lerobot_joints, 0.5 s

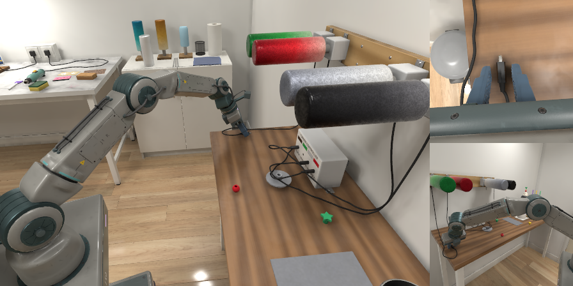R joints -32 57 -2 55 -26 50 62, 746 320 796, 48 -14 -87, -28 -96 -1, 27. Torso joints 358. Camera 334 -501 1344, 27 79 -55, 94 -34 -3
{"j1.pos": -32.2, "j2.pos": 56.6, "j3.pos": -2.3, "j4.pos": 55.5, "j5.pos": -26.0, "j6.pos": 49.8, "j7.pos": 61.6, "grip.pos": 24, "t1.pos": 358.3}

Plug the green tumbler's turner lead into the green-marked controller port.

{"j1.pos": -32.2, "j2.pos": 56.6, "j3.pos": -2.3, "j4.pos": 55.4, "j5.pos": -26.0, "j6.pos": 49.8, "j7.pos": 61.6, "grip.pos": 0, "t1.pos": 358.3}
